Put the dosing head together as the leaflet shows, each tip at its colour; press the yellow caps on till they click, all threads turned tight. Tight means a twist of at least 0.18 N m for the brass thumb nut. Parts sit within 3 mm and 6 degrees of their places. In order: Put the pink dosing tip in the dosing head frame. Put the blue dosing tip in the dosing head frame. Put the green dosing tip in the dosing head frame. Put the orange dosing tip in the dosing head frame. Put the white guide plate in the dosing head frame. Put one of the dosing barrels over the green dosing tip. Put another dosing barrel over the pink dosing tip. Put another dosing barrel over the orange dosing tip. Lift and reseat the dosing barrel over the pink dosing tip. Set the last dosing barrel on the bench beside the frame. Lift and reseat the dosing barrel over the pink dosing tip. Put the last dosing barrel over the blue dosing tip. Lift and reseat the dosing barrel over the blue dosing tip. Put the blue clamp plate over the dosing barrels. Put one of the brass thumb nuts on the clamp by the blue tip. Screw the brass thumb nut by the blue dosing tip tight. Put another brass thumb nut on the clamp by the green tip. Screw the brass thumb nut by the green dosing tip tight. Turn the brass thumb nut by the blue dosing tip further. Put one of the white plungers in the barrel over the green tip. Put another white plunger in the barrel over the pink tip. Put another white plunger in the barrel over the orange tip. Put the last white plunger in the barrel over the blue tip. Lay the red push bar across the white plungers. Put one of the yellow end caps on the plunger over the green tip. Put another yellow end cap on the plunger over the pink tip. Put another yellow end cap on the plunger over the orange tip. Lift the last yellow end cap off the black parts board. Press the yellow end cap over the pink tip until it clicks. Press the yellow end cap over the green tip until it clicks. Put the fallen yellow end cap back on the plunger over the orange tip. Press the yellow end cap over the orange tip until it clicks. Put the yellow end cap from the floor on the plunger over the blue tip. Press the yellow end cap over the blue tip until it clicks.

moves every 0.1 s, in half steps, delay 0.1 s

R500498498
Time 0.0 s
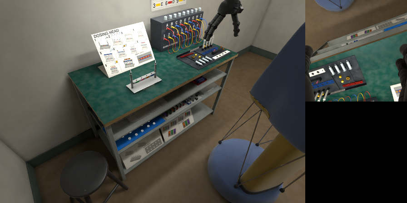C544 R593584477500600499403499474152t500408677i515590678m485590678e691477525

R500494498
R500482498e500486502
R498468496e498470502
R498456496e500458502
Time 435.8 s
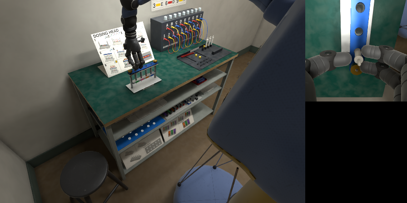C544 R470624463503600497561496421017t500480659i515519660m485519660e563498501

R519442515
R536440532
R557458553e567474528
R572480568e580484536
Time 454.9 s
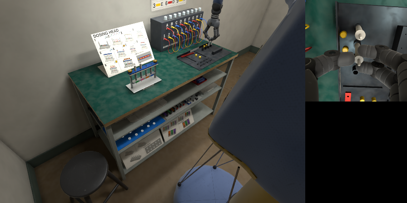C544 R622644609500600500564500423002t500485659i515510661m485511661e683525522

Rt500505498i500500498m500497499
R500490498
R500482498i500499499
R498466494
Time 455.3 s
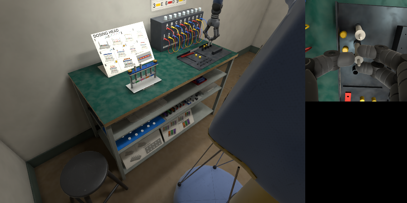C544 R622643609500600500564500423001t500487658i515511660m485510660e683525522

R495446490
R477436477
R453438451e498476496
R434448432e490476499
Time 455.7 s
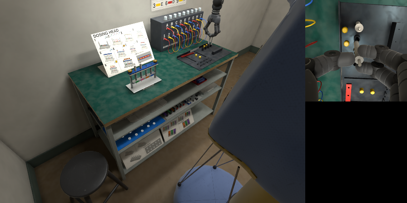C544 R619633605500600500564500423001t500487658i515511660m485510660e685520520

R426458426i500497499m500497499e490482499
R426466426e484488503
R426470426t500503498e478486505
R424472424
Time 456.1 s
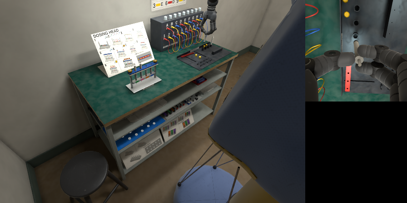C544 R603624589500600501564500423000t500487658i515511660m485509660e684516520

R424472422498500500500
R424474422
R424476424e457482510
R424478424e453480509
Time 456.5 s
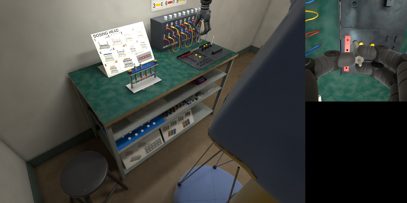C544 R586619573501600500564500423000t500487658i515511660m485509660e678512521

R422476422498502500500e451482509
R424478424e452480507
R424478424e444462503
R424478424498500500500e440460501
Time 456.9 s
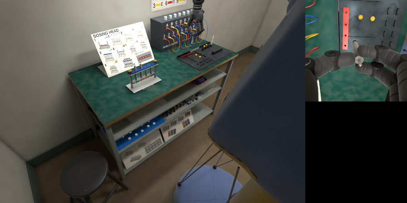C544 R569615556501600500563499423000t500487658i515511660m485509660e667505522

R424480422e440474503
R424482422e442484505
R424480424e438486505
R426482426496500500500e436486502
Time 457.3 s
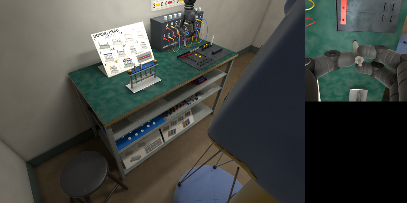C544 R552611539502600500563499423000t500487658i515511660m485509660e653499522

R424484424e432490502
R422484422e426470492
R422484422500502500500e421456484
R424484422e425468486
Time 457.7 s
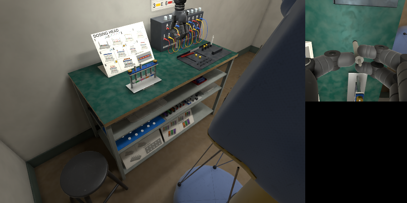C544 R534608523502600498563497422000t500487658i515511660m485509660e635491520

R424486422e424484490
R424488424e424492492
R424488424e422496490
R424490424498500500500e421498486
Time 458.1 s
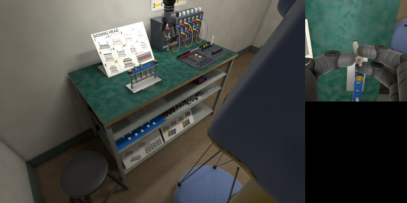C544 R517606506503600499563497422000t500487658i515511660m485509660e617487517

R422492422e419496482
R422492422e417498479
R424496422e419504480
R426502426498502502500e419508478
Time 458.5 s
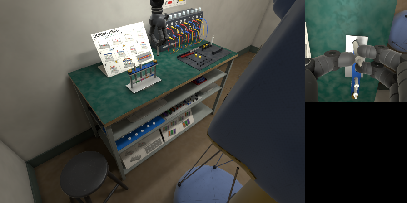C544 R500604489503600498563496422000t500487658i515511660m485509660e597486512

R430508430
R445514443
R468522464
R485520481
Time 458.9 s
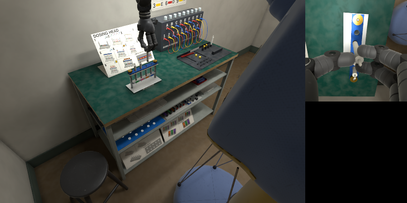C544 R486608476503600497562496422000t500487658i515511660m485509660e584488507

hold
hold
hold
hold
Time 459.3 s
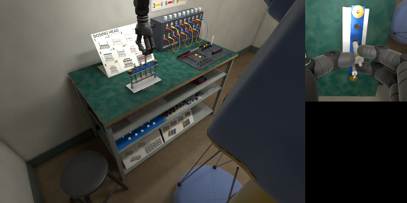C544 R485610475502600497562496422000t500487658i515511660m485509660e583489508

R498506498494500498500
R498516500490500495500
R500516502
R500514498498500498500
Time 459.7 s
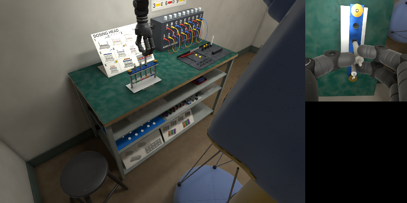C544 R485612475504600492562491422000t500487658i515511660m485509660e582492509

R500514494
R500520496
R500530498
R500538498e492522506
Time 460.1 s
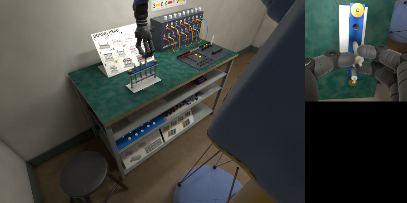C544 R485617475505600492562491422000t500487658i515511660m485509660e581496510

R500538498
R500534496
R500522496
R500512498
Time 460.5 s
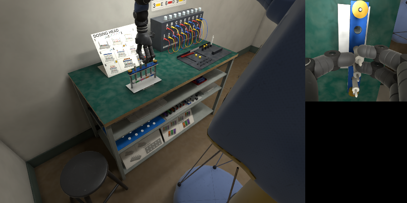C544 R485625475505600492562490422000t500487658i515511660m485509660e579500510

hold
hold
R500498496
hold
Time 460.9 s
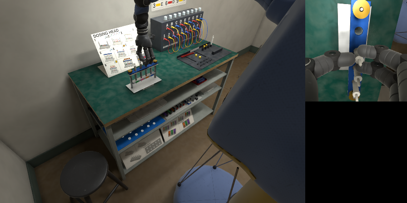C544 R485627475505600492562491422000t500488658i515511660m485509660e579500511

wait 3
R502500496
hold
hold
R500498498
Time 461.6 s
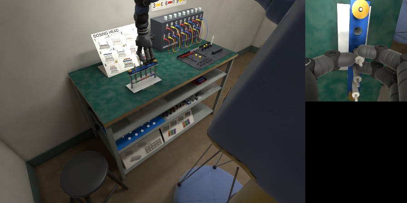C544 R485627475505600492562491422000t500488657i515511660m485509660e579501511

hold
Ri500498499m500499499
Rt500498500i500503499m500503499
R500496496t500493501i500507500m500509500
R500494496t500492501i500508500m500510500
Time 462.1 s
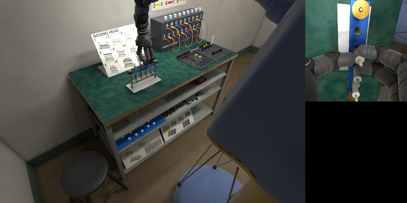C544 R485627475505600492562491422005t500485658i515513659m485512659e579501511

R500482498t500493501i500507501m500509501
R500464498m500504500
R510448507t500499500i500501500m500501500
R527440523
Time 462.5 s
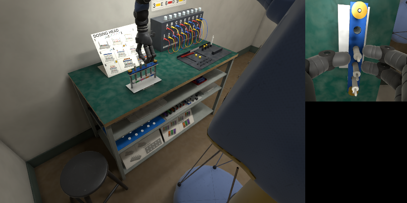C544 R486620476505600492562491422018t500479659i515520660m485520660e582497510

R548448543e561470513
R567468562500500500500e577480520
R576486572502500500500e585492527
R578494572e583502527
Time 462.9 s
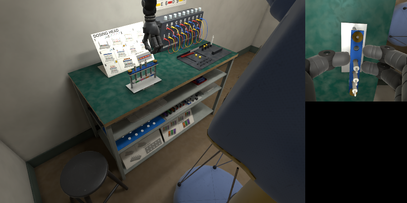C544 R500613489504600492562492422018t500479658i515520660m485520660e599492515

R578496572e583502523
R576498572502498500500e583506521
R576500572e581508518
R578502570e577508514
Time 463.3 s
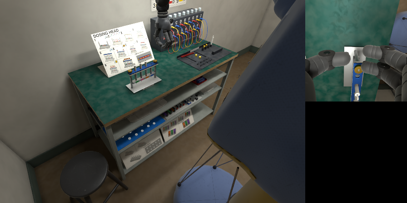C544 R517613506503600493563493422018t500479658i515520660m485520660e618492519

R578502572502500500500e577510512
R578502572e578512510
R578504572e574514508
R576506572504500500500e570516506
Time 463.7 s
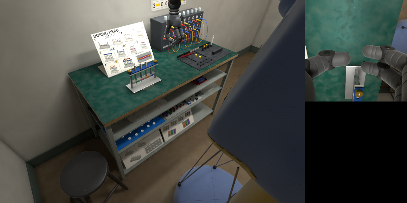C544 R535614523503600494563493422018t500479658i515520660m485520660e636494521

R576504572e570516504
R576504570e564516501
R576506570e562518501
R576506570504498500500e560520499
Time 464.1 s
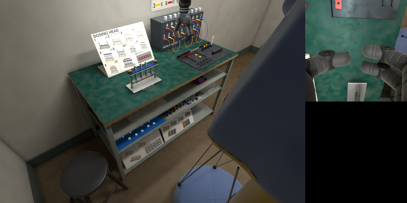C544 R552616539502600495563495422018t500479658i515520660m485520660e652497522

R578506572e562518497
R578508572e552522499
R576508572e548522499
R576508572504500500500e546520497
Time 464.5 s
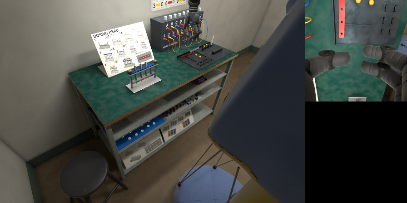C544 R570618556501600496564496423018t500479658i515520660m485520660e666502521

R576508570e542518496
R576508570e538520496
R576510572504500500500e530520498
R576510572e528520498
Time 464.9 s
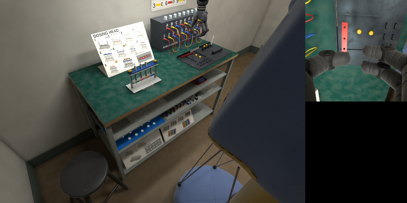C544 R587621573501600497564497423018t500479658i515520660m485520660e676505519

R576510570e524520499
R576512570504498500500e524534503
R574512570e522544505
R578514570e512534505
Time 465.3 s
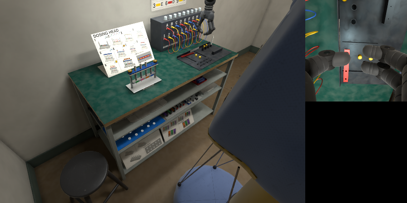C544 R604625590500600498564498423018t500479658i515520660m485520660e682512519

R576512572e502522504
R574514572504500500500
R572516570e497536510
R571518566e487536513
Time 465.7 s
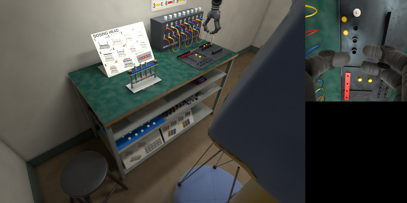C544 R622629607500600499564499424018t500479658i515520660m485520660e684517520

R555522551
R534524532
R513516513
hold
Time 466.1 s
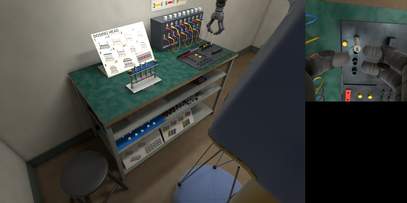C544 R630634615500600499564500423018t500479658i515520660m485520660e682521521

hold
hold
hold
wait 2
R498496496
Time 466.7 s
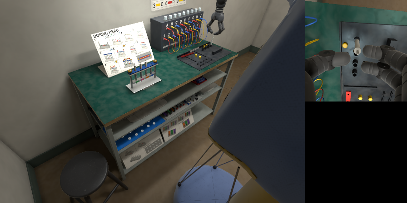C544 R630634615500600500564500423018t500479658i515520660m485520660e682521521

hold
hold
hold
R498514496e490520507
R498532496e491538510
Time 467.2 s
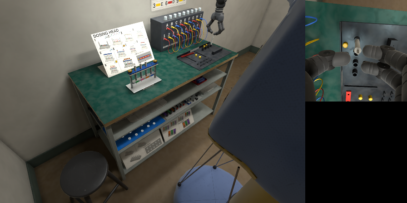C544 R630635615500600500564500423018t500479658i515520660m485520660e682522522

R500538498
R502532498
R500518496
R500508496
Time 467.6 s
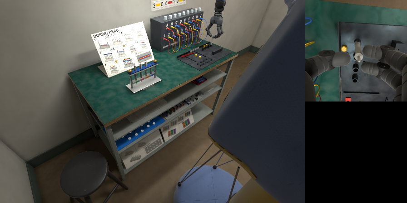C544 R630643615500600500564499423018t500479658i515520660m485520660e682527522

R500500496
hold
hold
hold
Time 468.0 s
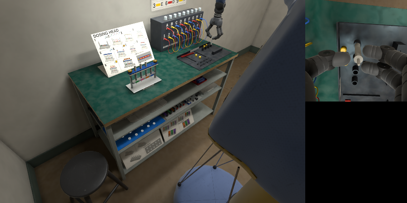C544 R630644615500600500564500423018t500479658i515520660m485520660e682527522

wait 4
Rt500505500i500495500m500495500
hold
Rt500505500i500495500m500495500
Rt500503500i500495500m500495500
Rt500503500i500495500m500495500
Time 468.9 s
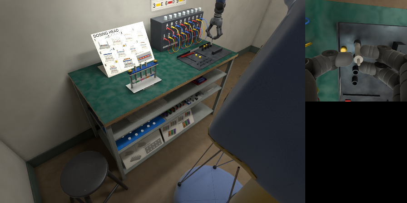C544 R630644615500600500564500423007t500485659i515514660m485514660e682527522

Rt500503500i500495500m500495500
Rt500501500i500495500m500495500
Rt500500499i500500499m500500499
Rt500502498i500499498m500499498
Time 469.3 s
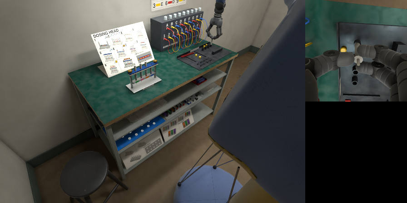C544 R630644615500600500564500423002t500485659i515510661m485510660e682527522

Rt500503497i500499498m500499498
R500490496t500503498
R500482496t500503499
R498466494i500498500m500498500
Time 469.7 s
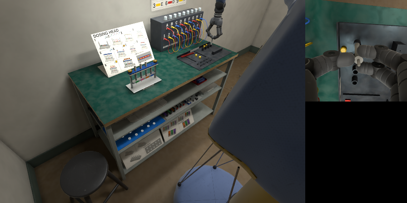C544 R630643615500600500564500423001t500486657i515510659m485511659e682527522

R493448490
R473442473i500497499m500497499
R449448447
R432456428
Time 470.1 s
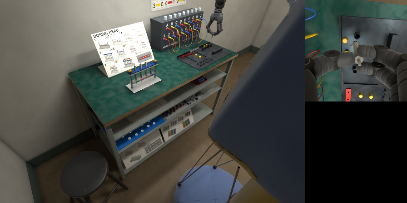C544 R624632609500600500564500423001t500487658i515510660m485510660e685523520

R424462424e494484500
R424466422e488482501
R424468424e484484503
R426470424
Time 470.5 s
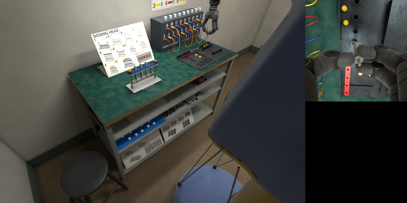C544 R608625593500600501564500423001t500487658i515510660m485510660e686519519

R424468424498500500500
R424472424
R422472422496502500500e466482508
R424472422e460476508
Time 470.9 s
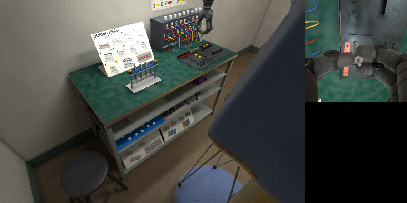C544 R591619576501600500564500423001t500487658i515510660m485510660e681515520

R424472422e456460504
R424474422498500500500e452460503
R422472422e450474507
R424476424e452482507
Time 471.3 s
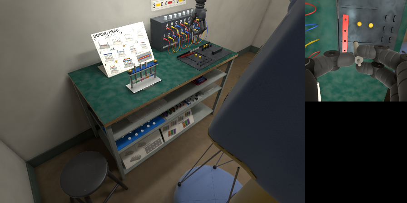C544 R574613560501600500564499423001t500487658i515510660m485510660e672507521

R424476424e444466503
R424476422498500500500e438454499
R424476424498502500500e438464499
R424478424e438476501
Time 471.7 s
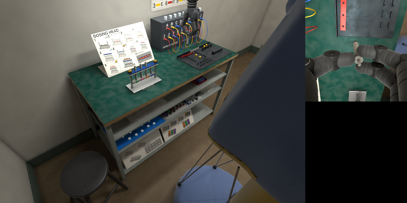C544 R557609543502600499563498422001t500487658i515510660m485510660e658497521

R424478424
R424478424
R426482422498500500500e432486500
R424482424e428482496
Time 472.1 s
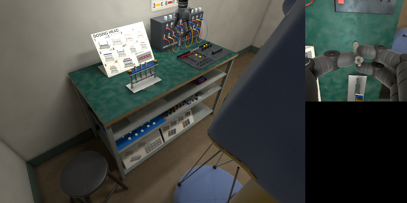C544 R540605526502600499563498422001t500487658i515510660m485510660e643493521

R422482422498500500500e424480492
R422484422e419462482
R422484422e419462478
R422486422498502502500e421480482
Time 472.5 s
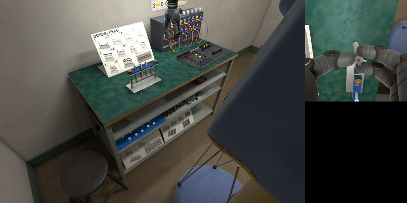C544 R522602509503600498563497422001t500487658i515510660m485510660e624484516

R426492422e423498488
R424494424e419500486
R422500422e415502483
R426508426500500500500e417508483
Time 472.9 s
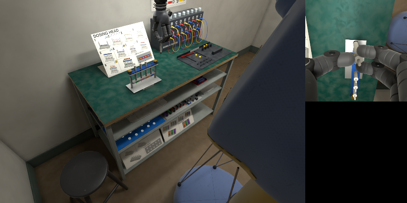C544 R505601493503600497562496422001t500487658i515510660m485510660e606482512

R432520430e419518486
R447528445e438522491
R472532468e466526500
R491526487e486524507
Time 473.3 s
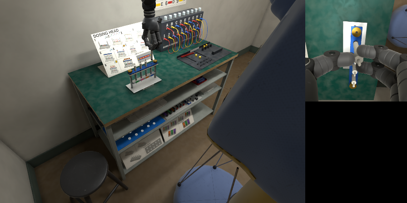C544 R493608481503600497562496422001t500487658i515510660m485510660e591486509

R500512496e498512506
hold
hold
hold
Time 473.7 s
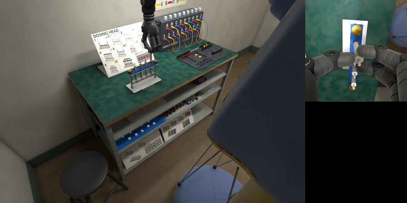C544 R493610481503600497562496422001t500487658i515510660m485510660e591487510

R498506498496500500500
R498514498494500498500
R500516498
R500512498
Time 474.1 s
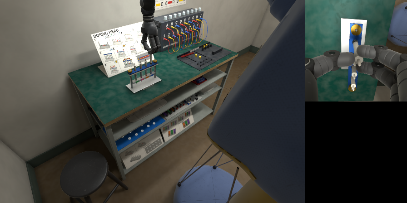C544 R493612481504600494562493422001t500487658i515510660m485510660e590489511

R500514496
R500520496
R500530496
R500536498
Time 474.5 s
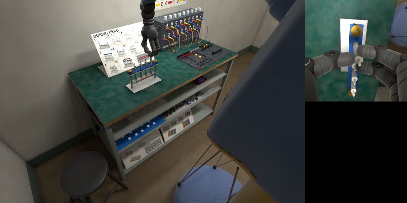C544 R493618481504600494562493422001t500487658i515510660m485510660e589493512

R500538498
R500534496
R500524496e494516504
R498512498e496508502
